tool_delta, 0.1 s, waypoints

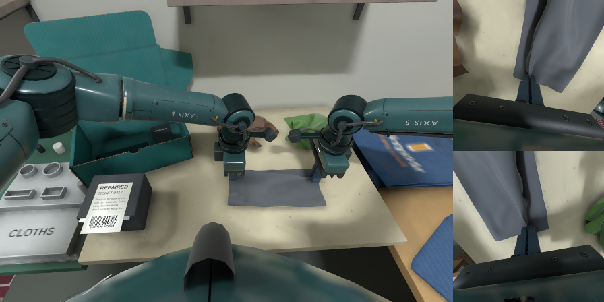R 236 480 339, 0 100 0, 1 0 100, 2. L 16 479 344, -1 100 0, 1 0 -100, 2. Base. Head -3 48. Camera 498, 0 74 67, 100 0 0

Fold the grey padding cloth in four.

R500500502500500500498 L500494502500500500498 B500500500 E500498
